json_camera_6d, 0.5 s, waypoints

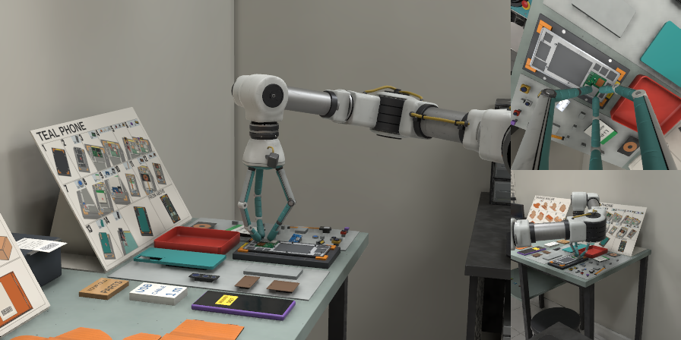R 16 134 1630, -1 98 18, -95 -6 30, 16, tips 0 -15 199, 12 7 199, -12 7 199. Base. Camera 476, 0 -98 -19
{"arm": {"position": [0.016, 0.134, 1.630], "rotation": [-0.306, 0.168, -0.937, -0.952, -0.061, 0.300], "gripper": 0.016, "thumb": [0.000, -0.015, 0.199], "index": [0.012, 0.007, 0.199], "middle": [-0.012, 0.007, 0.199]}, "base": [0.000, 0.000, 0.000]}

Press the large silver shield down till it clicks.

{"arm": {"position": [0.019, 0.124, 1.629], "rotation": [-0.306, 0.176, -0.936, -0.952, -0.063, 0.299], "gripper": 0.020, "thumb": [0.000, -0.016, 0.199], "index": [0.014, 0.008, 0.200], "middle": [-0.014, 0.008, 0.199]}, "base": [0.000, 0.000, 0.000]}
